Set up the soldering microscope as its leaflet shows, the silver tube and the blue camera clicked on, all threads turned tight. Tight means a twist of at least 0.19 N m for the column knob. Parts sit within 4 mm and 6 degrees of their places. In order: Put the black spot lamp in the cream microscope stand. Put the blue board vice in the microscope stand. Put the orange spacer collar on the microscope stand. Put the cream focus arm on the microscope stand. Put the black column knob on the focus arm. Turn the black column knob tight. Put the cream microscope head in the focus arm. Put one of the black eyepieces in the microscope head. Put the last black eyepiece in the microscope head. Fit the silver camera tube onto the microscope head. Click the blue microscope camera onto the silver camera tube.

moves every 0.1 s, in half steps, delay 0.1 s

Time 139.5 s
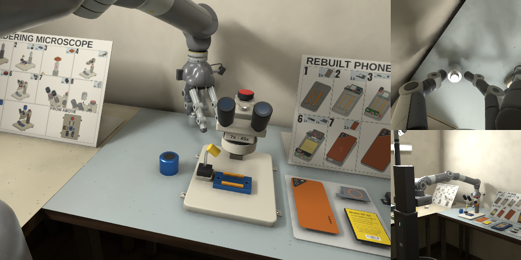C528 R504591449500600500543500410039t500467676i530625657m500529678r470624657e460497363

R500504500t500505500m500494500
Rt500499500m500494500
Rt500510497i500497503m500484494r500498502
Rt500521492i500493506m500468485r500494505
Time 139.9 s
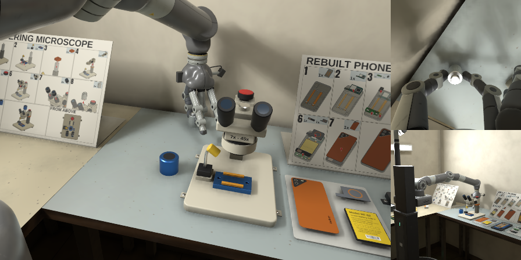C528 R504592449500600500543500410031t500470676i530625657m500523679r470624657e460498364

Rt500531487i500493506m500458476r500493506
Ri500492506m500459477r500492506
Rt500530487i500492506m500458477r500492506
Ri500492506r500492506
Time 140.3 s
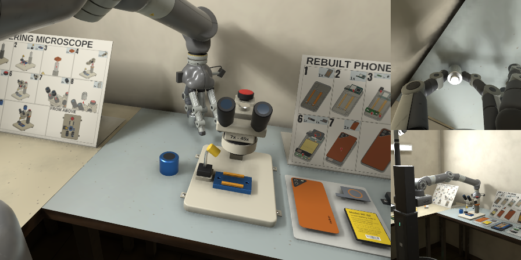C528 R504593449500600500543500410027t500472675i530617664m500522678r470616664e460498364

R500494500t500530488i500492505r500492505
R501472496500498500500i500492505r500492505
R499444490500496500500i500492505r500492505
R502416479500494500500i500492505r500492505
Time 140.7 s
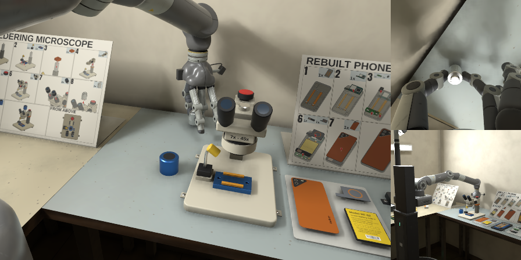C528 R504590448500600500543500410027t500472675i530608670m500522678r470607670e459496363

R503402466498490499500i500492504r500492504
R507394454498486499500
R509390443498484499500r500496502
R515394435498482499500i500496501r500497501
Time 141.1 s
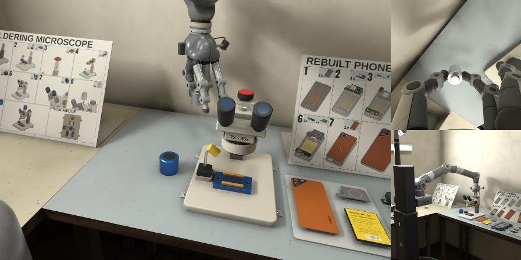C528 R505570442501600501550500413027t500472675i530598675m500522678r470598675e454477359

R523402426498482499500e481412456
R531414418498482499500
R539424410498482499500
R543440401497482501500
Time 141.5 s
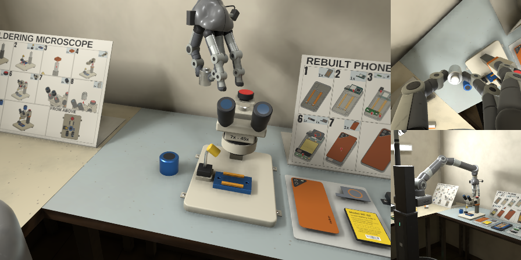C528 R511547423502600502563500422027t500472675i530594676m500522678r470595676e449456349

R545458393496480499500
R543472386497482498500
R541480383497484498500
R536482382497484501500
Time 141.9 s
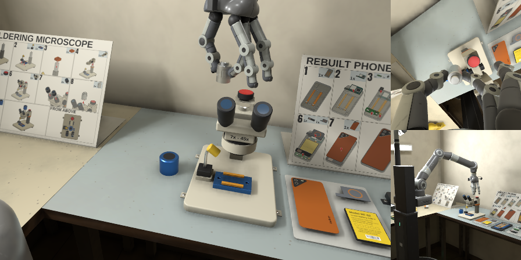C528 R519539403503600501572499430027t500472675i530594676m500522678r470595676e450440335

R533484387497486501500
R525492401498490499500
R518504420498492499500
R510518453
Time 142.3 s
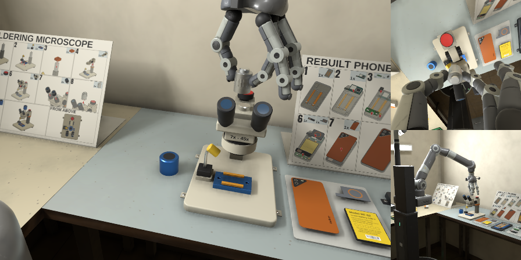C528 R526536376503600502579498439027t500472675i530594676m500522678r470595676e452429321

R505526482
R502518497
R500506500
hold
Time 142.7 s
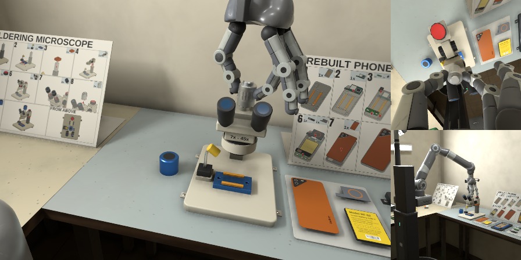C528 R527540372503600501580498440027t500472675i530594676m500522678r470595676e453428319

hold
hold
hold
R500502500499498502500
R499504502
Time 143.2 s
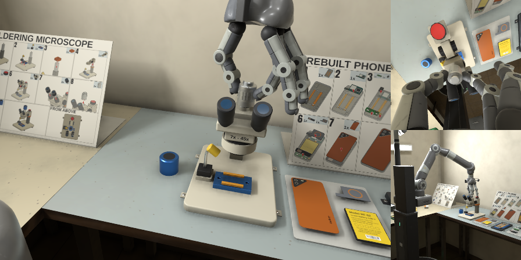C528 R527540372503600501580498440027t500472675i530594676m500522678r470595676e453428319

R499506502
R500506500
R501508498
R501512498
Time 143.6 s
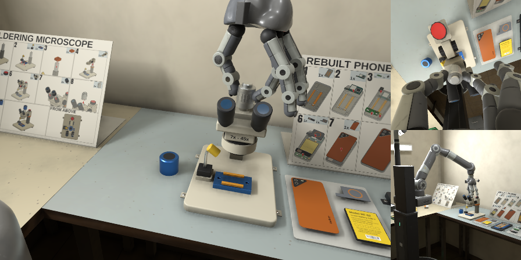C528 R527541372502600500580498441026t500472675i530594676m500522678r470595676e453429320

R501514498
R501518498
R500520500
R501522498
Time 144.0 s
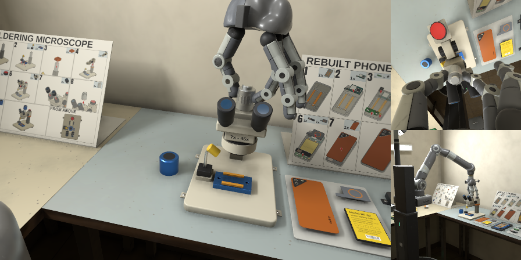C528 R527542372502600501580498441026t500472675i530594676m500522677r470595676e453429321

R501522498
R500524500
R500526500
hold
R501524498
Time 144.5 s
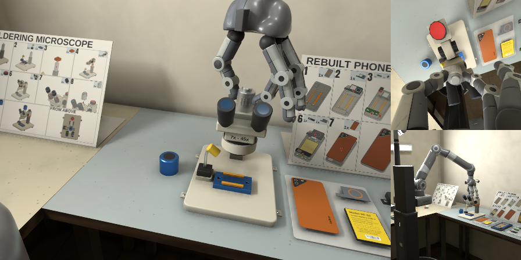C528 R527543372502600501580499441026t500473674i530594676m500522677r470595676e454429321

R501518498
R501514498
R500510500
R500504500
R501500498
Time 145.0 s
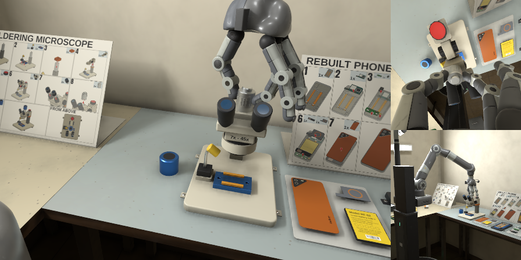C528 R527543372502600501580498441026t500473674i530594676m500522677r470595676e454429321

R501496498
hold
R500496500
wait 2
Rt500516495m500474490
R500494500t500502500m500497500
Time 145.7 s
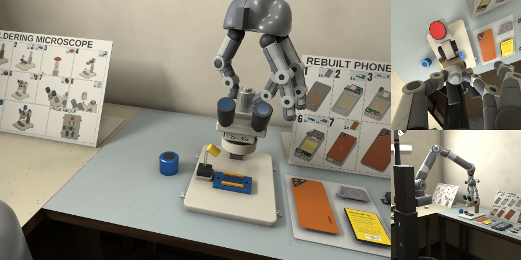C528 R527543372502600500580498441027t500473675i530594676m500522678r470595676e453429321

Rt500499500m500501500
Rt500498499m500502499
Rt500497499m500503499
Rt500493500i500507497m500509500r500507497
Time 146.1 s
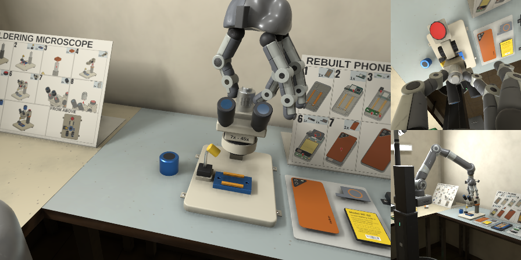C528 R527542372502600500580498441032t500470675i530594676m500525678r470595676e453429321

Rt500489501i500516492m500512500r500516491
Rt500492501i500521488m500509500r500517491
Rt500497501i500519488r500516490
R500496500500502500500t500497500i500514490m500504500r500514490
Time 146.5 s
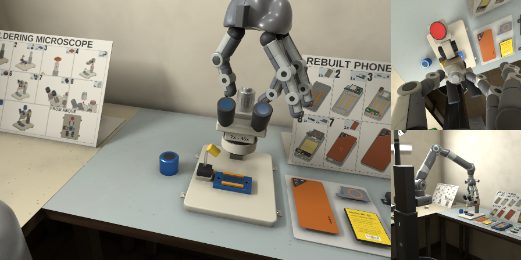C528 R527542372502600500580498441050t500462676i530608669m500535678r470608669e453429321

R498474499500508500500t500491500i500509493m500510500r500511491
R489454498500518500500i500506495
R455454496502534501500
R416468499502550501500t500496500r500502498
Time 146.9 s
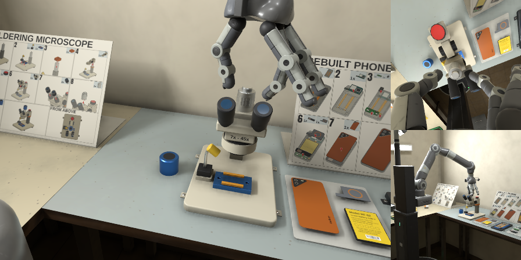C528 R526537372502600500576498435065t500455676i530623659m500543678r470623659e452427318

R394488511500560500500
R394506525499566502500
R413534533501562503500
R439554534501554503500
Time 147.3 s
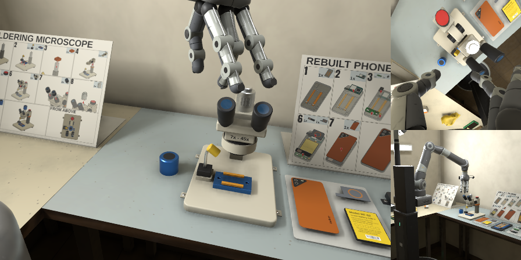C528 R505533374502600501541500409071t500452676i530624657m500546678r470624657e440423311

R459560528501542503500
R471560521499528502500
R477570516499516502500
R477580516501508503500
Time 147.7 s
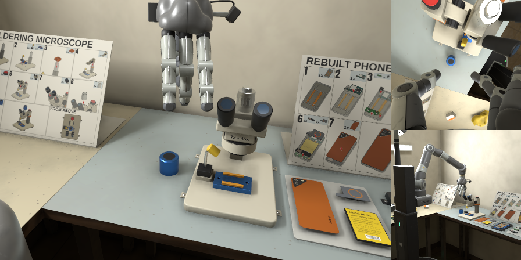C528 R495546381501600500508500400071t500452676i530624657m500546678r470624657e433428320

R480594515
R481604514
R483596510
R488578507
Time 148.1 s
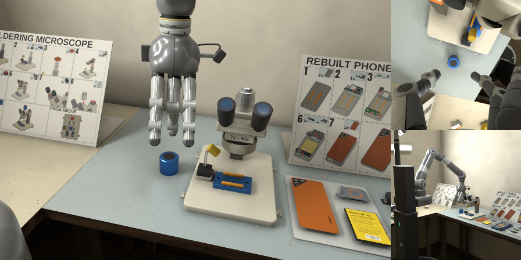C528 R490566384500600499504499400071t500452676i530624657m500546678r470625657e432437332

R496554502
R497536501
R497518501
hold
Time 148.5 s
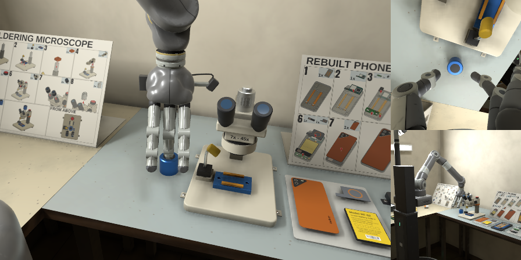C528 R488580385500600500505500400071t500452676i530624657m500546678r470625657e432444339

hold
R500516500t500504500m500496500
R500534500t500505500m500495500
R502540501501500498500t500505500m500495500
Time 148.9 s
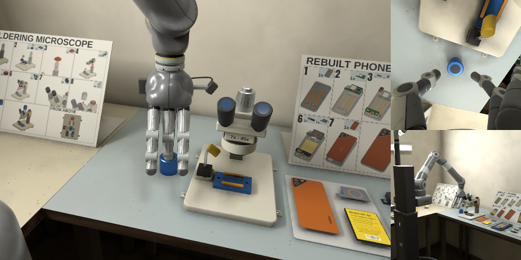C528 R488581385500600500505500400071t500452676i530624657m500546678r470625657e433445340

R500538500t500505500m500495500
R500532500t500505500m500495500
R500526500t500505500m500495500
R500516500t500505500m500495500
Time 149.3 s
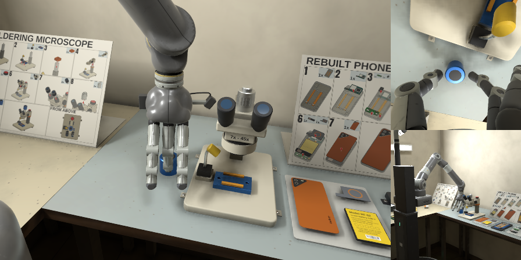C528 R488589385500600500505500400060t500457676i530624657m500540678r470625657e434449344

R500508500t500505500m500495500
Rt500505500m500495500
Rt500505500m500495500
Rt500502500m500495500
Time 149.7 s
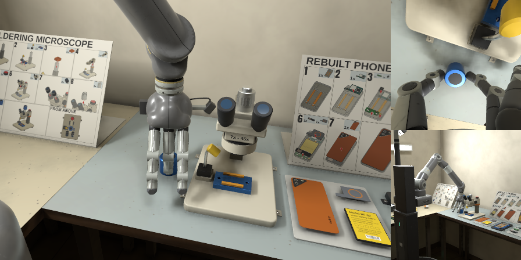C528 R488593385500600500505500400047t500463676i530624657m500533678r470625657e435451345

Rt500505499m500492498r500499501
Rt500517495i500497503m500475491r500495504
Rt500528490i500493506m500460482r500493506
Rt500531488i500493506m500456479r500492506
R500500500t500531489i500492506r500492506
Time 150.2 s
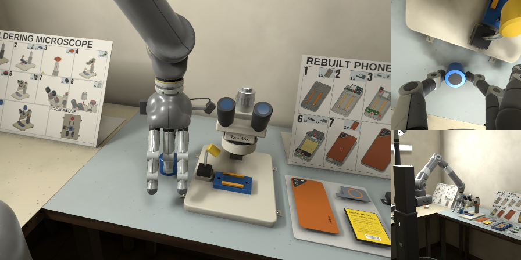C528 R488593385500600500505500400041t500466676i530622660m500530677r470621660e435451345

R500496500i500492506m500456480r500492506
R499474497i500492506r500492505
R498446492i500492505r500492505
R497420486i500492505r500492505
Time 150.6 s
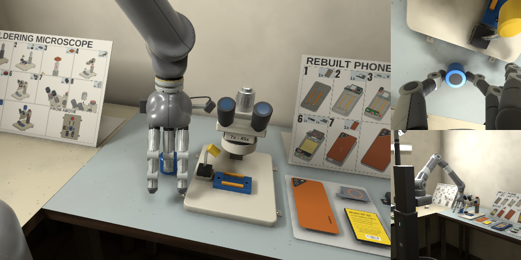C528 R488592385500600500505500400041t500467675i530613666m500530677r470612666e434449344

R498404482r500492505
R498392474i500494504r500492504
R498386470500498500500i500495503r500492504
R501386469498488499500r500493503
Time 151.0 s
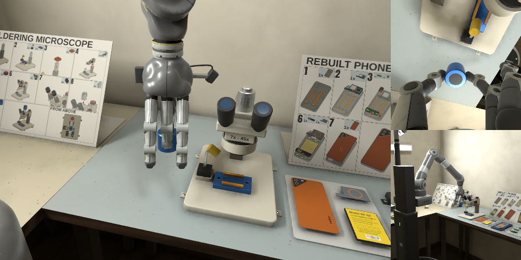C528 R488570381501600501505501400041t500467675i530604672m500530677r470601673e430437331

R503386471498476499500i500499500
R507386471498458499500
R516388472498442499500i500499500r500499501
R546410485497432498500i500497501
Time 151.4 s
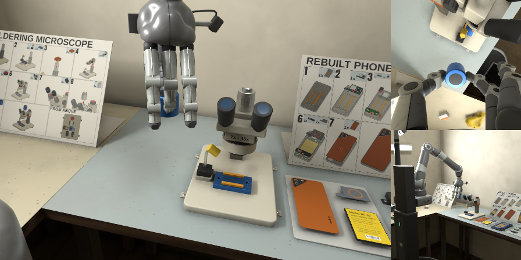C528 R488548375501600502518501402040t500467675i530600674m500530677r470595676e432423310

R578436499497426498500
R598462501497426498500i500496502
R604474496498432499500
R597476493498440499500
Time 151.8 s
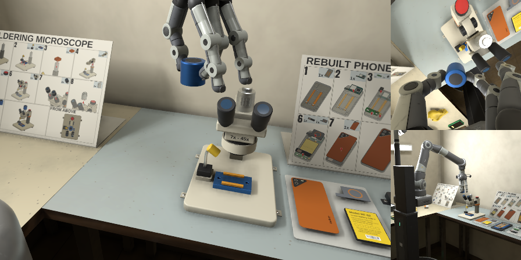C528 R500530373502600501566500425040t500467675i530598675m500530677r470595676e441420305

R587474496499448497500
R572488500501460498500
R554506502500472500500
R531520504498482499500
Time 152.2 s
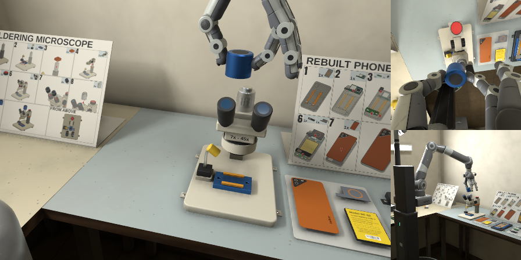C528 R523526371503600502593498462040t500467675i530595676m500530677r470594676e450423311

R512522503
R500514500501498498500
R498504499
hold
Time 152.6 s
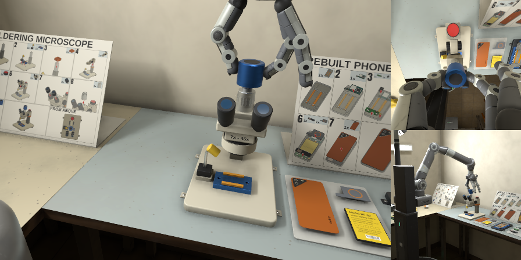C528 R527530372503600501595498470040t500467675i530595676m500530677r470594676e452425314

hold
hold
R499500502
R498504503499500502500
R498506503
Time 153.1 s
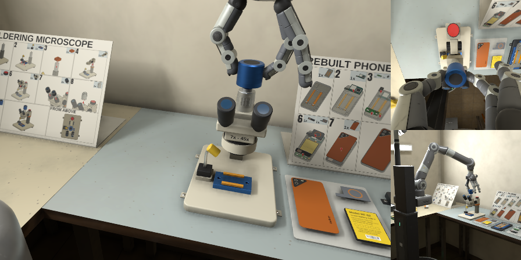C528 R527530372503600502595498470040t500467675i530595676m500530677r470594676e452425314

R499506502
R498508499
R499510497
R500510500
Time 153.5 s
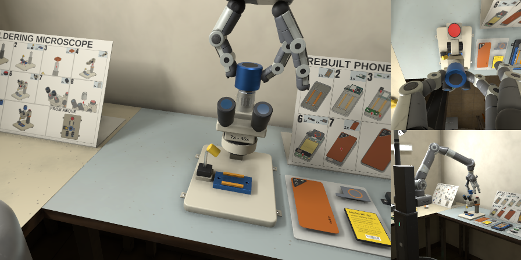C528 R526532372502600501595498470040t500467675i530595676m500530677r470594676e452426315

R500510500
R500510500
R500516500
R500520500
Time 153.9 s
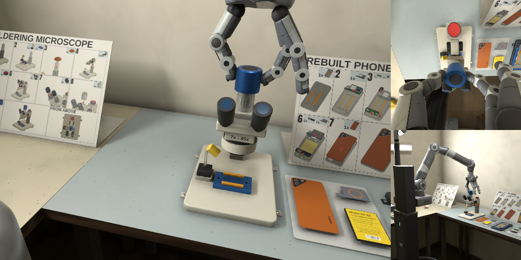C528 R526533372502600501595498470040t500467675i530595676m500531677r470594676e453426316

R500524500
R500528500
hold
hold
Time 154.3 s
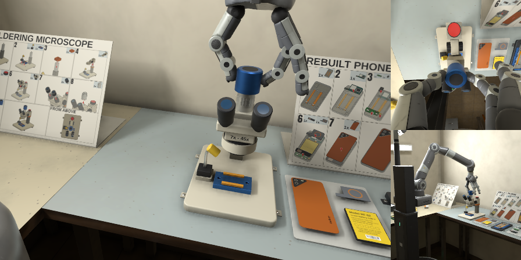C528 R526533372502600502595498470040t500468675i530595676m500531677r470594676e453426316

R501520503
R499516502
R499510502
R501506503
R502502501
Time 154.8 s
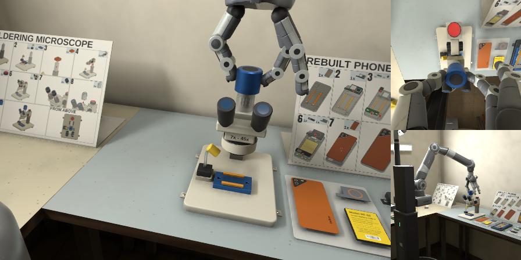C528 R526533372502600501595498470040t500468675i530595676m500531677r470594676e453426316

R500498500
R499496502
R499496502
hold
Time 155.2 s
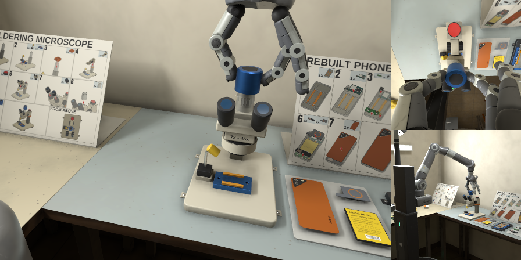C528 R526533372502600501595498470040t500467675i530595676m500531678r470594676e453426316

hold
R501496503502498501500
R501496503502496501500
R501496503500496500500
hold
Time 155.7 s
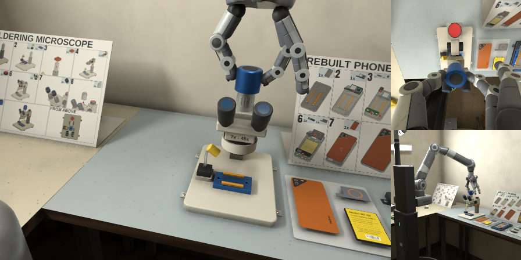C528 R527533373502600501596499472041t500467675i530595676m500531678r470594676e453426316

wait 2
Rt500515495m500476492
Rt500501500m500499500
Rt500498500m500501500
R500496500t500497500m500502500
Rt500497500m500502500
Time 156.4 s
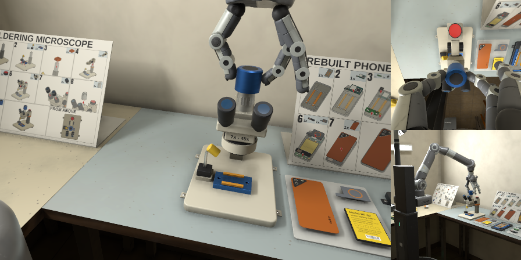C528 R527532373502600501596499473045t500465675i530595676m500534678r470594676e453426316

Rt500492500i500508496m500507500r500509496
Rt500491501i500517491m500510500r500519490
Ri500517490m500508500r500523486
Rt500495500i500514490m500504500r500518487
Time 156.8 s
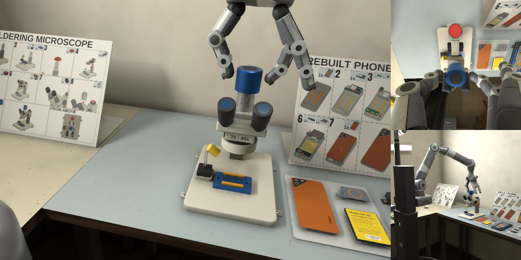C528 R527532373502600501596499473060t500458676i530608670m500541678r470608670e453426316

R500498500r500510492
R500480500i500508494r500507494
R500458500t500499500r500505496
R498434499i500507494
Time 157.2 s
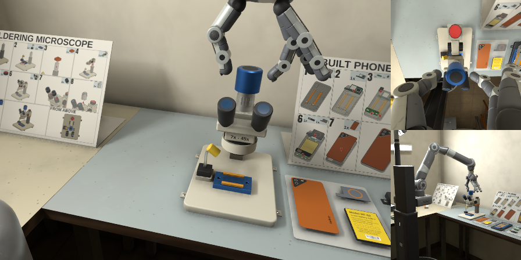C528 R527529373502600501596499473065t500455676i530614666m500543678r470622659e453425315

R498418499i500505496
R500416500i500505496
R500426500i500505496
R500444500i500505496
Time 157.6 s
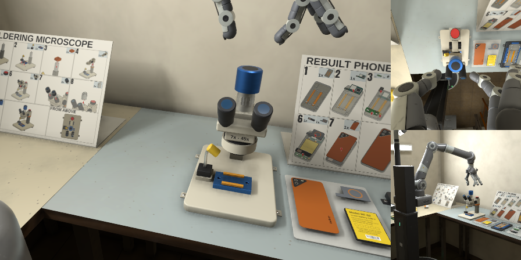C528 R527512373502600502596498472066t500454676i530620661m500543678r470625657e452422309

R500462500i500504496
R500482500
Ri500504496
R500500500i500503497
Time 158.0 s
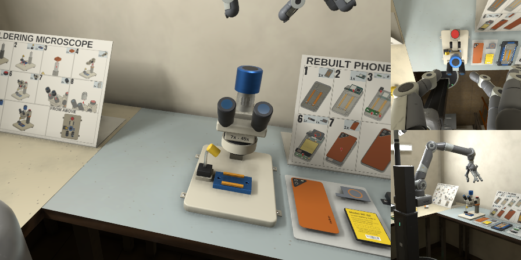C528 R526505373502600501596499473066t500454676i530621660m500543678r470625657e452421307

hold
hold
Ri500503497
hold
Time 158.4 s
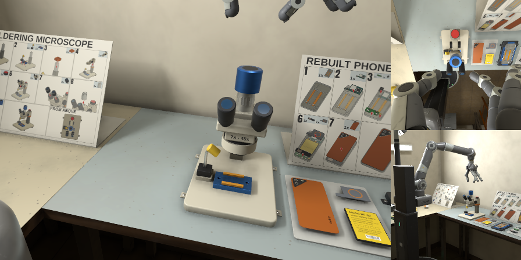C528 R526505373502600501596499473066t500454676i530620661m500543678r470625657e452421307

Ri500503497
Ri500503497
Ri500503497
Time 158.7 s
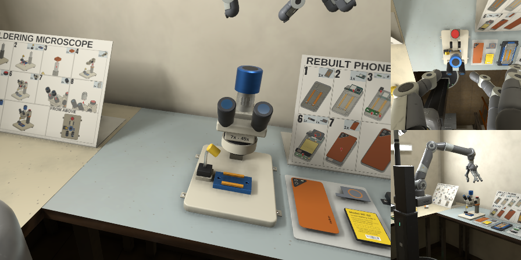C528 R526505373502600501596499473066t500454676i530619662m500543678r470625657e452422307

Ri500506494
done
